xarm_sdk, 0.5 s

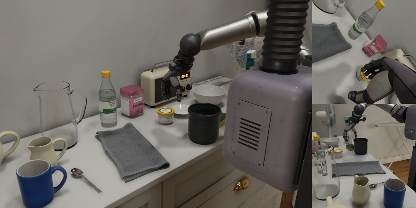R 484 -160 147, -17 1 -98, 98 -2 -17, 49, tips 13 8 104, 18 71 106, 4 70 105, -10 71 102. Camera -201 529 516, 69 -62 -38, -67 -74 0
arm.set_servo_cartesian([484.0, -160.4, 146.7, -170.0, -0.1, 88.6])
arm.set_gripper_position(522)
arm.move_thumb(12.8, 8.4, 104.3)
arm.move_index(17.7, 70.8, 105.6)
arm.move_middle(3.5, 70.2, 105.0)
arm.move_ring(-10.5, 70.8, 102.4)

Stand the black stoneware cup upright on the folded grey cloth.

arm.set_servo_cartesian([442.3, -225.6, 143.9, -165.3, -0.1, 90.2])
arm.set_gripper_position(523)
arm.move_thumb(12.9, 8.2, 104.3)
arm.move_index(17.6, 71.0, 105.6)
arm.move_middle(3.6, 70.4, 105.0)
arm.move_ring(-10.4, 71.0, 102.4)
